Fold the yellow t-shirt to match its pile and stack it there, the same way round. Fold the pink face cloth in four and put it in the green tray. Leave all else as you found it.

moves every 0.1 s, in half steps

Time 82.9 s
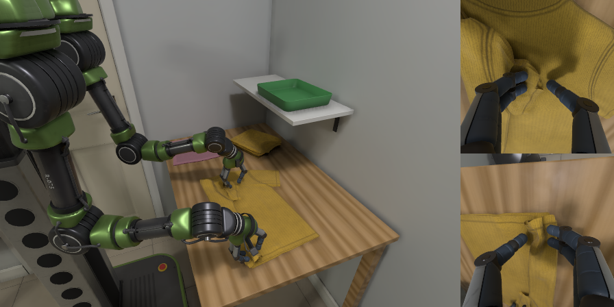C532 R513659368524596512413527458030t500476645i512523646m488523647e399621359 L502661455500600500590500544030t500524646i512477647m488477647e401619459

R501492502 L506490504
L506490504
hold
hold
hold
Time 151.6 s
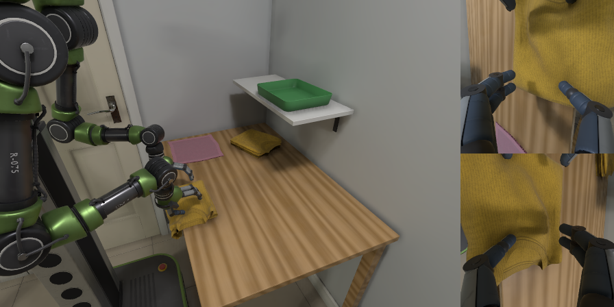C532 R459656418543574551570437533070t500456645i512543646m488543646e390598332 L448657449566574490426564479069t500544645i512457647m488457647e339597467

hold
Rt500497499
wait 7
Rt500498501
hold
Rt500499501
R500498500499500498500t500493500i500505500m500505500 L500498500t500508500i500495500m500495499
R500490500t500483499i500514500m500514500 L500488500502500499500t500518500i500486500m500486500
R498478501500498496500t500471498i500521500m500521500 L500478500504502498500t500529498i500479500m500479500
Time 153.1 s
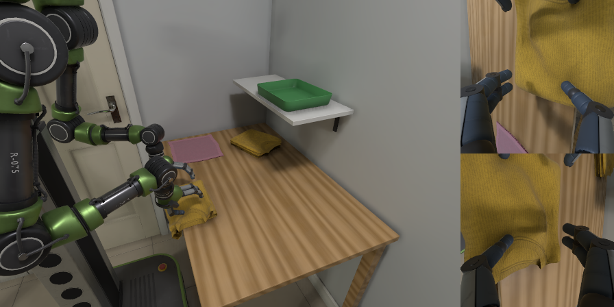C532 R460655418544574551570436533085t500449646i512552647m488551647e390598332 L449655449567574491426564479086t500551646i512449647m488449647e339597467

R495466498499498494500t500465495i500522500m500522500 L497466497505504498500t500536495i500478500m500478500
R488460497499498492500t500468493m500515500 L489462496507504495500t500532493i500485499m500485499
R482466493498498490500t500478493 L483466492508506492500t500521493
R476472491499498487500t500498499i500502500 L478472490509506490500t500499500
R468482486498498486500t500510504 L467482488509506490500t500489504
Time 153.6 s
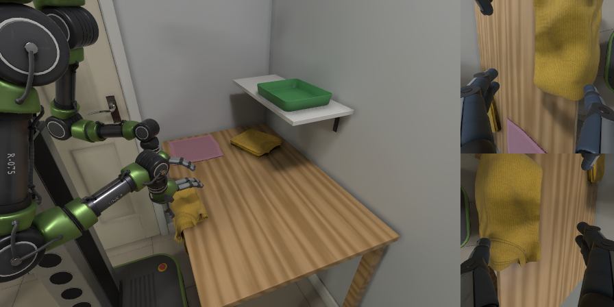C532 R457649417548572551565432535126t500417641i512570647m488570647e389596328 L446649448569572492428568485126t500582642i512430646m488430647e336595470

R457490482498498486500t500512505 L457490486511506491500t500488505i500499500
R448496475498498486500t500509503 L445494485511506491500t500492503
R441498471499498483500 L440496483512504488500
R441500471499498483500 L438498483510504489500
R447502473500498485500 L443500484510504489500
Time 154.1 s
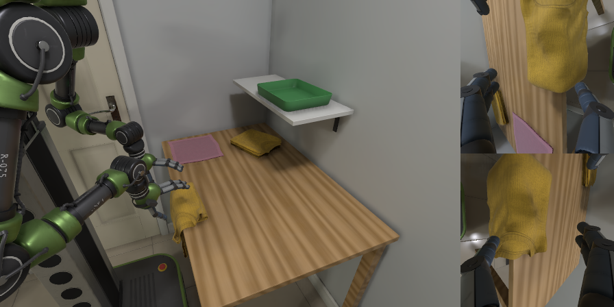C532 R446648412555567550556426537125t500428645i512570647m488570647e394590312 L435648444574567495433574493125t500572645i512429646m488430646e329589485

R457506477498498486500 L451504489509504490500
R465510480501498487500 L461510491509502490500
R473520483501498487500 L468520492508502488500
R476530484501498488500 L473530492508502488500
R479540487501500488500 L478540494506502489500
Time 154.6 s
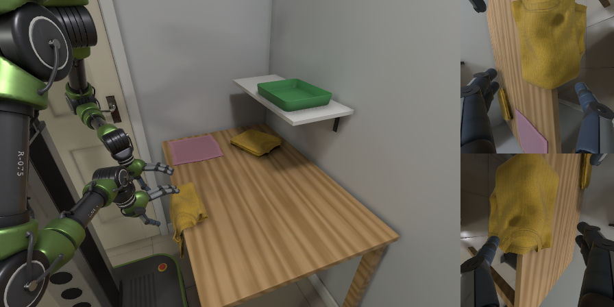C532 R439651408561561551549421537125t500428645i512570647m488570647e411586302 L427651443579561498439579499125t500572645i512429646m488430646e337584506

R483544490501500488500 L483544496505502491500
R489544494502500490500 L488544497503500492500
R494540496 L492540497502500495500
R497540499503500497500 L497538497500500496500
R500538500503500497500 L500536500500500496500
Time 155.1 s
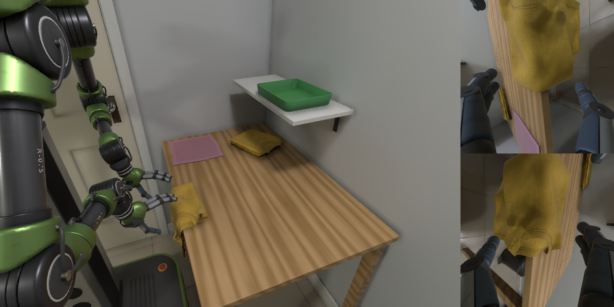C532 R438660407564557552544418536125t500428645i512570647m488570647e422587303 L426659442582557499443582501125t500572645i512429646m488430646e347585512

R503538501 L503536501500500496500
R505536502501500497500 L505534502
R511536504501500497500 L510534502501500497500
R513534505 L514530503
R514528507 L514526503
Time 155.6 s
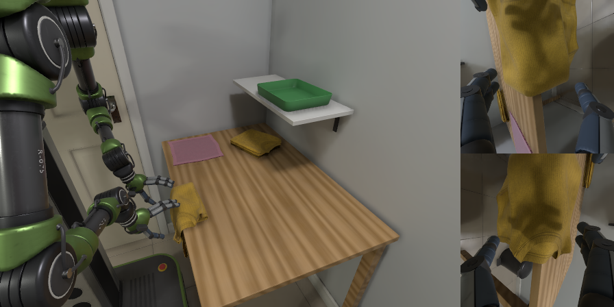C532 R440667408565555553542416535125t500428645i512570647m488570647e420588306 L427666443584555499445584501125t500572645i512429646m488430646e347587510

R511520506 L513518501
L507512501
R503506501
hold
hold
hold
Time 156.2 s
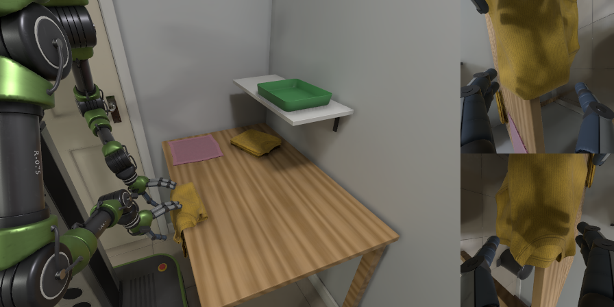C532 R441669409565555553542416535125t500428645i512570647m488570647e417589307 L429668443584555499445584501125t500572645i512429646m488430646e345588506

hold
hold
L502500499
R502500499
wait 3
R497498499t500506500i500495500m500495500 L497490499
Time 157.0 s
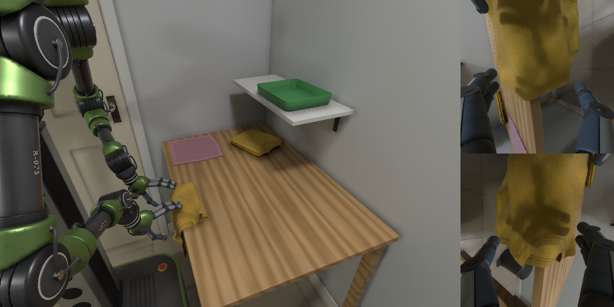C532 R441669408565555553542416535125t500428645i512570647m488570647e416589307 L429668443584555499445584501125t500572645i512429646m488430646e345588506

R496498495t500513500i500488500m500488500 L497478497497500499500
R494496492502498499500t500512500i500489500 L494460496496498500500
R494496487t500512500i500489500m500490500 L492448497494496501500
R494496485t500512500i500489500m500489500 L491440495493494503500
R493496484t500512500i500489500m500489500 L493436494488492503500
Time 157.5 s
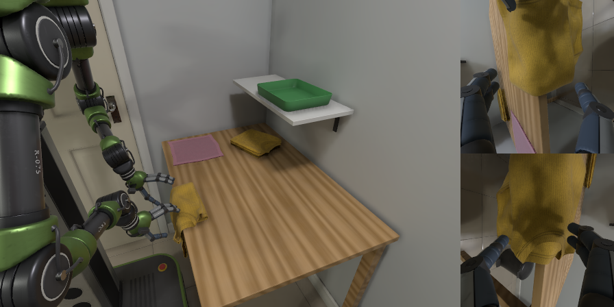C532 R440669407565554553542416534091t500446646i512554647m488555647e419588305 L428661442583555499445583498125t500572645i512429646m488430646e345586509

R492496482500498500500t500505500i500489500m500489500 L496436495485488505500
R492494482t500505500i500496500m500496500 L498436496479484507500
R494494481t500504500i500496500m500496500 L504440494474480511500
R495496483t500505500 L508446492472476516500
R496496486t500516498i500488499m500488499 L513454490471472519500
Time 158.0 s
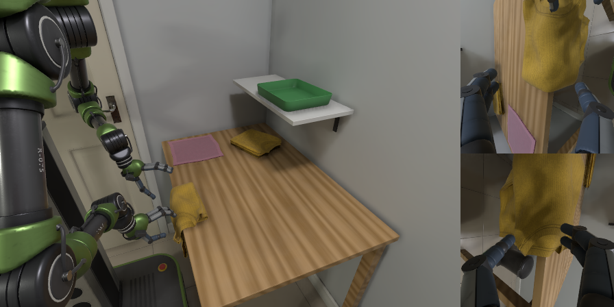C532 R439668403564554554542416535072t500456646i512544647m488545647e423586302 L428648441580560500441578479125t500572645i512429646m488430646e337583507

R497498488500498500500t500504500i500497500m500497500 L515462489471470519500
R498496490t500496500i500501500m500501500 L518470490471468519500
R500498489 L518474490472468521500
R500498489 L518478490474466520500
R500498489 L518482490474466520500
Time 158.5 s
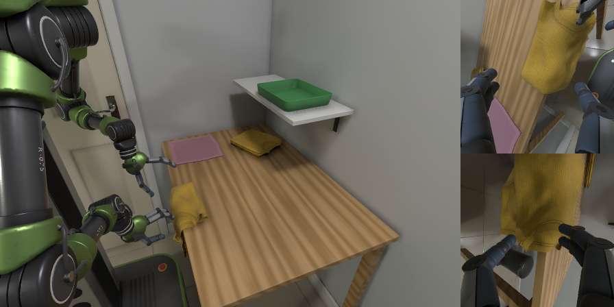C532 R438667401564554555541416535069t500456645i512542647m488543647e425584301 L431642439570572504439562451125t500572645i512429646m488430646e331587494

R500498489 L518488490476466519500
R500498491 L519492489476466519500
R500498491500498500500 L519496489476464519500
R499498492 L521498489476464519500
R499498492 L522500490478462520500
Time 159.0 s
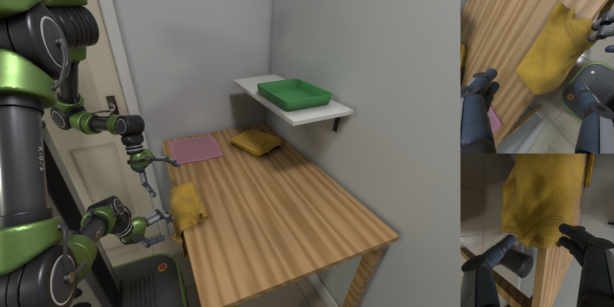C532 R438667399563554555541416536070t500456645i512542647m488543647e426583299 L434641437558581506447543427125t500572645i512429646m488430646e334592483

L524500490480462520500
R500498496 L525502491480462520500
L524502490479462518500
R500498496 L526502491479462518500
L526502489482460519500
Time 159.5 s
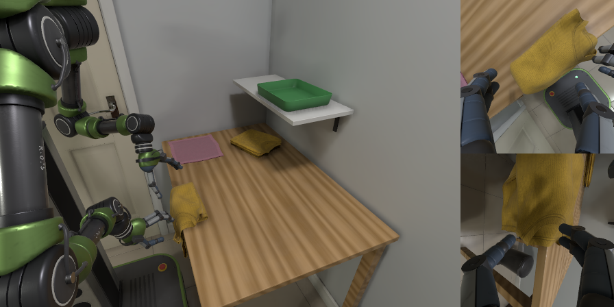C532 R438667398563554555541416536070t500456645i512542647m488543647e427582299 L439641435544589508465525410125t500572645i512429646m488430646e341596476

L528502490482460519500
R499500498500498500500 L528504490484460518500
R498500496 L528504490484460518500
L526506491485460520500
R498498496 L526506491485460520500
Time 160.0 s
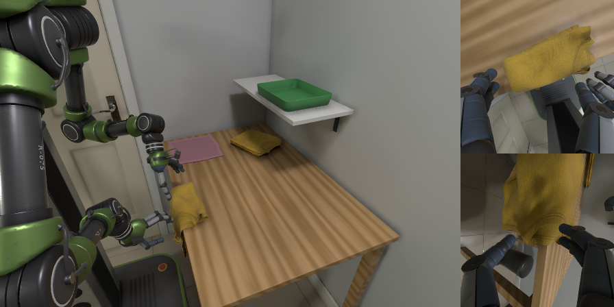C532 R438667397563554556541416536070t500456645i512542647m488543647e428582298 L445642433529595507490510401125t500572645i512429646m488430646e349600472

R500498496 L525506491485460522500
L525508491487462521500
R500500496 L523512492488462523500
R499500498500498500500 L524520494489462525500
R498500496 L522528495489462525500
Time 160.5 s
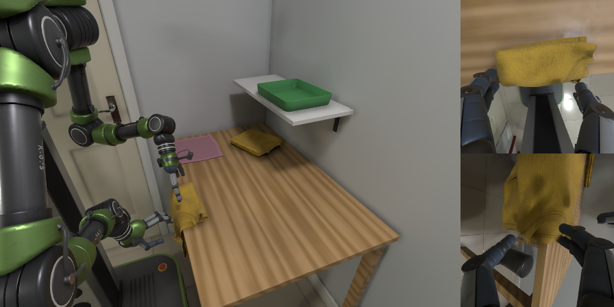C532 R438667396563554556541416536070t500456645i512542647m488543647e428581297 L450645431512599504517502402125t500572645i512429646m488430646e358603468

R499498498 L518532496492468521500
L512530497492478517500
L505520498496488511500
L502510499498494505500
hold
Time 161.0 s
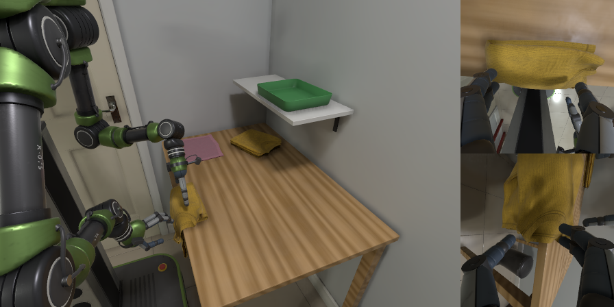C532 R439666396562554556541416536070t500456645i512542647m488543647e427581297 L452650430500600500533500405125t500572645i512429646m488430646e363604466

hold
hold
hold
hold
L497500503
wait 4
L498504501
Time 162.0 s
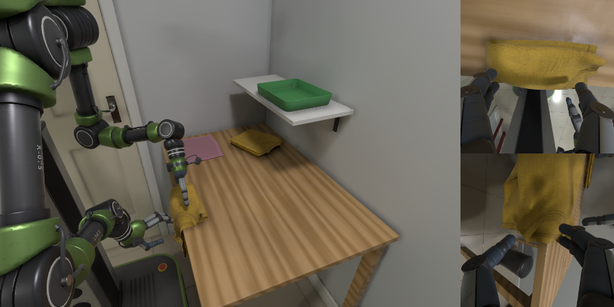C532 R439666396562554556541416536070t500456645i512542647m488543647e427581297 L452650430500600500533500406125t500572645i512429646m488430646e363604466

L500510500
L501518502
L501524502
L502528504
L501530502
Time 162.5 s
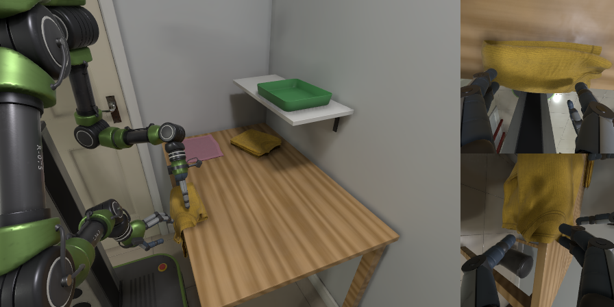C532 R439666396562554556541416536070t500456645i512542647m488543647e427581297 L452654430500600500533500406125t500572645i512429646m488430646e363604466

L501530502
L501530502
L502530504
L502530504
L501526502
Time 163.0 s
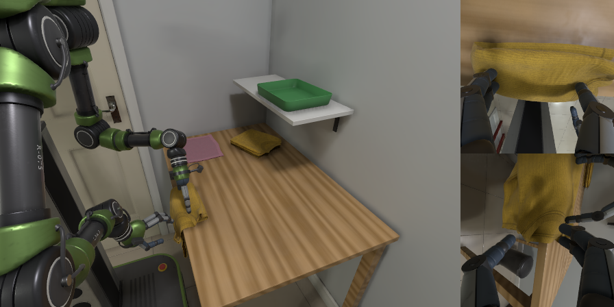C532 R439666396562554556541416536070t500456645i512542647m488543647e427581297 L453660431500600500533500406125t500572645i512429646m488430646e363604466

L501520502
hold
L498506501
hold
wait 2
L503504503
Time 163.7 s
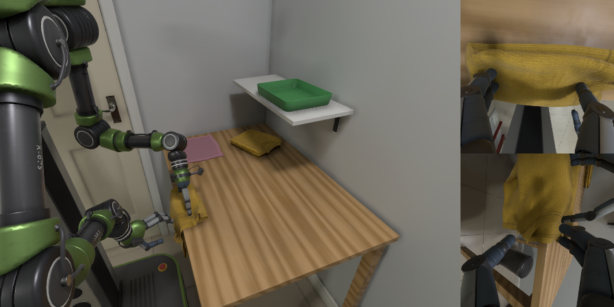C532 R438666396562554556541416536070t500456645i512542647m488543647e427581297 L453663431500600500533500406126t500572645i512429646m488430646e363604466

L511504506t500499500i500501501
L519504509
L527504512m500500501
R500500500 L532504514
L537502514
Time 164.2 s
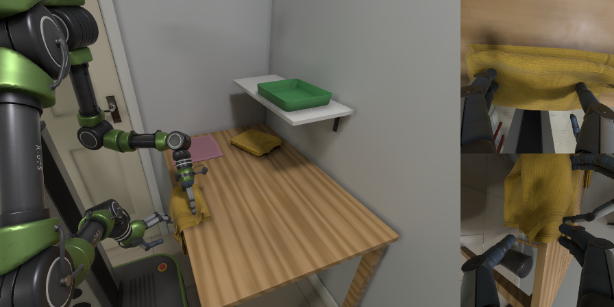C532 R438666396562554556541416536070t500456645i512542647m488543647e427581297 L457663432500600500533500406126t500572645i512429647m488429647e367604465

L535502515
L537502514
L534504513i500502500
L534502513t500499501
L529502511m500502500
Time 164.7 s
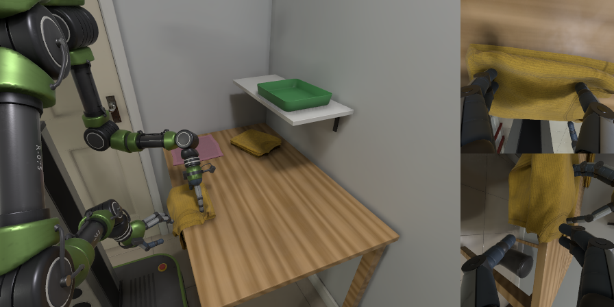C532 R438666396562554556541416536070t500456645i512542647m488543647e427580297 L465663435500600500533500406126t500572645i512430646m488429647e373605463

L524502509
hold
Li500501501
L502502504
hold
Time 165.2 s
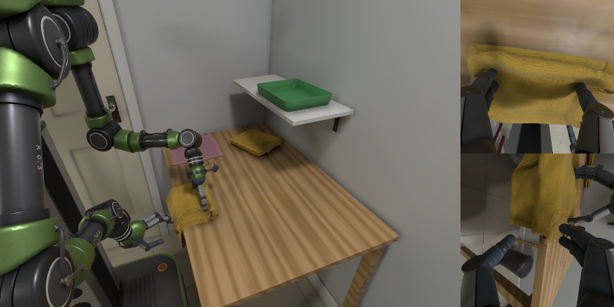C532 R439666396562554556541416536070t500456645i512542647m488543647e427580297 L467663435500600500533500406125t500572646i512430647m488430647e376605463

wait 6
Li500500499
hold
Lt500498500
L505504502
L511504506i500500501
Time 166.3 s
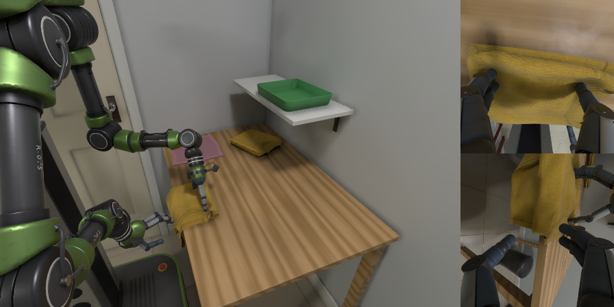C532 R439666396562554556541416536070t500456645i512542647m488543647e427580297 L467663436500600500533500406125t500571645i512430646m488430647e376605463

L522504510
L530504513t500499500i500500501
L535504515
L537504514
L539502514500498500500
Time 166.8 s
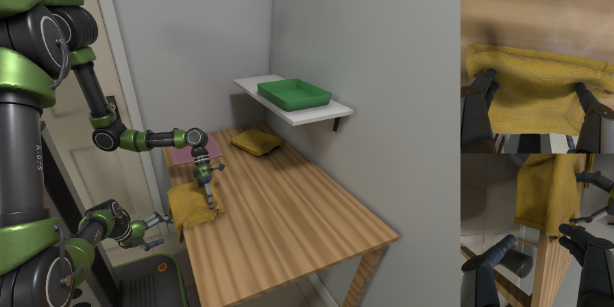C532 R438666396562554556541416536070t500456645i512542647m488543647e427580297 L474663438500600500533500406125t500571645i512428647m488429646e381605462

L537502514t500500501
L540502515i500502501
L538504516499498498500
L540504515
L537504514i500502500
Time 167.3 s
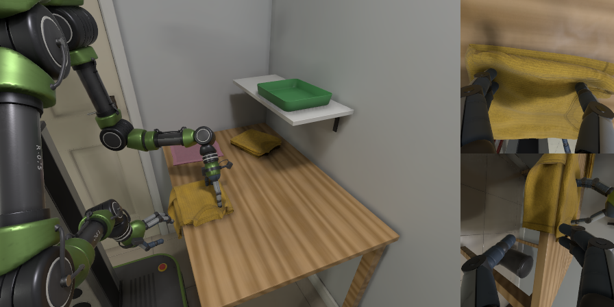C532 R439666396562554556541416536070t500456645i512542647m488543647e427580297 L482663440500600500534500406126t500572646i512429647m488429646e389604462

L538504516500498500500
L537504514m500502501
L532504514t500499500
L525504511
L515502509
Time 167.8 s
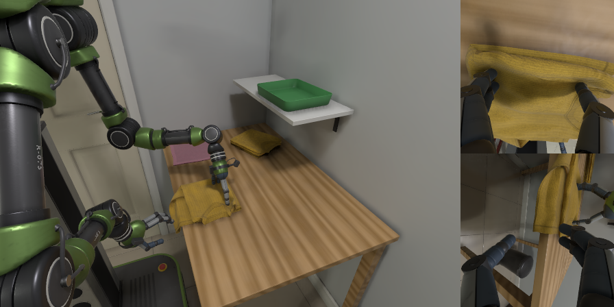C532 R439666396562554556541416536070t500456645i512542647m488543647e427580297 L488663443500600500535500406125t500572645i512429646m488430647e396603462

hold
hold
L501504502
hold
Lm500501500
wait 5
L499496503t500493500i500507500m500506500
L499488503t500488500i500513500m500512500
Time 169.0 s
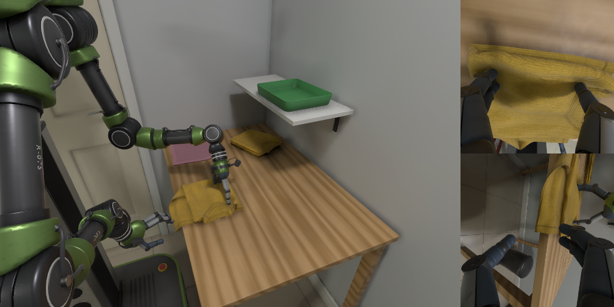C532 R439666396562554556541416536070t500456645i512542647m488543647e427580297 L489663443500600500535500406119t500569645i512433646m488433647e397603462

L498474501t500487500i500513500m500512500
L498464501t500488500i500513500m500512500
L497456499t500488500i500513500m500512500
L496454500t500488500i500513500m500512500
L495452498t500488500i500513500m500512500
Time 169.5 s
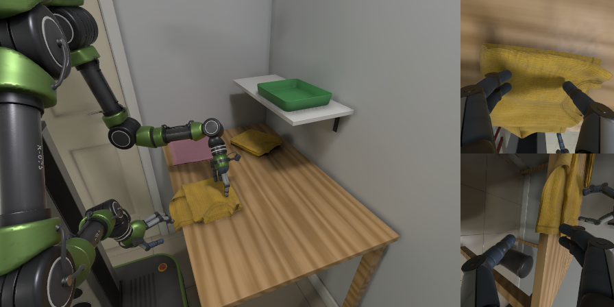C532 R439666396562554556541416536070t500456645i512542647m488543647e427580297 L489655443500600500535500406079t500549645i512454646m488452646e397603462

L494454496t500488500i500513500m500512500
L492460486t500488500i500512500m500512500
L490468476t500488500i500512500m500512500
L486476467t500488500i500512500m500512500
L482482464t500488500i500511500m500512500
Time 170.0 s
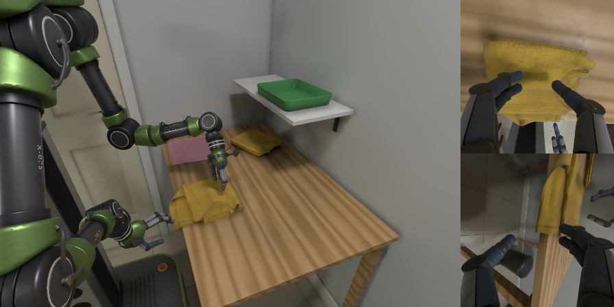C532 R439666396562554556541416536070t500456645i512542647m488543647e427580297 L487648439500600500535500406043t500530646i512472646m488470647e396603462

L481488460t500492498i500506499m500506499
L481494460500502500500t500476491i500518494m500519494
L480496459t500497500i500502500m500502500
L482498460t500488497i500510498m500511498
L482500458t500510504i500493503m500495503
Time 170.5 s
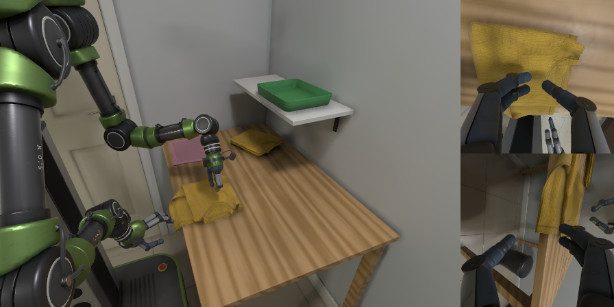C532 R439666396562554556541416536070t500456645i512542647m488543647e427580297 L484647430500600501534501406014t500514642i512484644m488483645e394603460

L480500459
L480500459m500494502
L481500460
L481502460500502500500
L480502459
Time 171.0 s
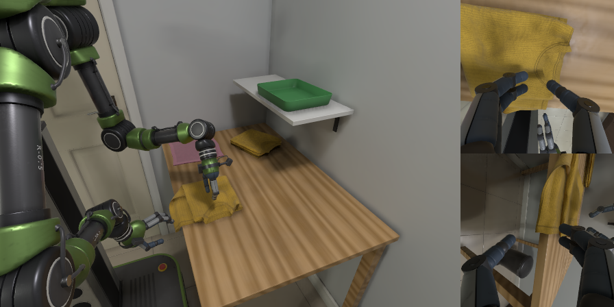C532 R439666396562554556541416536070t500456645i512542647m488543647e427580297 L480647422500600501534501406030t500524645i512477646m488478647e392604459

L480502459
L480502459
L481502460
L481502460
L481504460
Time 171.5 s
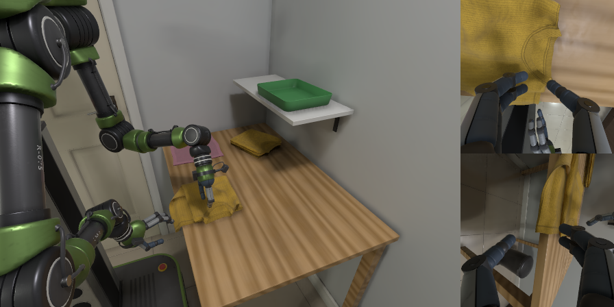C532 R439666396562554556541416536070t500456645i512542647m488543647e427580297 L477648413500600501533501406030t500524645i512477646m488478647e391604458

L481506460
L481512462
L485516465
L488520473497502499500
L492520482
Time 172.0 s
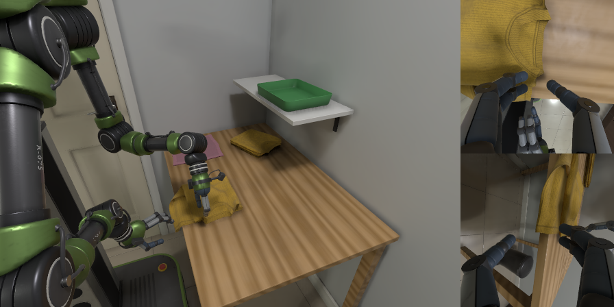C532 R439666396562554556541416536070t500456645i512542647m488543647e427580297 L474651406500600500533500406030t500524645i512477646m488478647e390604457

hold
L497506497500500500500
hold
hold
hold
L498502501
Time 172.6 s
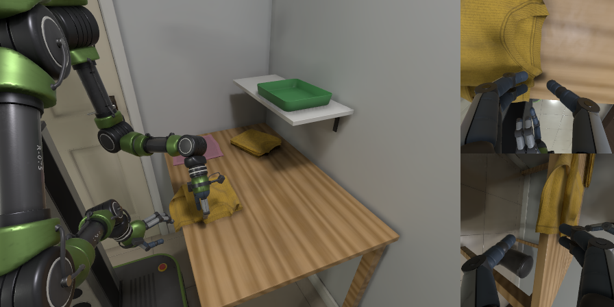C532 R439666396562554556541416536070t500456645i512542647m488543647e427580297 L474653405500600500533500406030t500524645i512477646m488478647e390604457

L499508503502500499500
L499516503504500500500
L499522503505500502500
L499524503505500502500
L500526504507500501500
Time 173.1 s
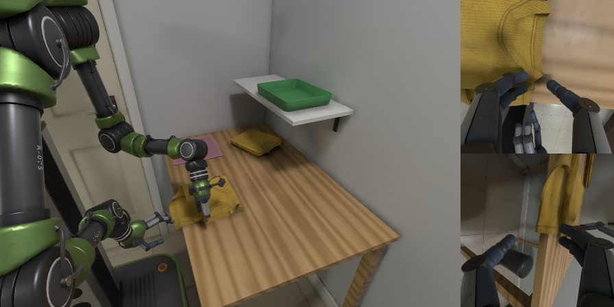C532 R439666396562554556541416536070t500456645i512542647m488543647e427580297 L474657405499600503533503406030t500524645i512477646m488478647e391604457

L500526504507500501500
L500526504507500501500
L499526503507500501500
L499526503507500501500
L499522503505500502500
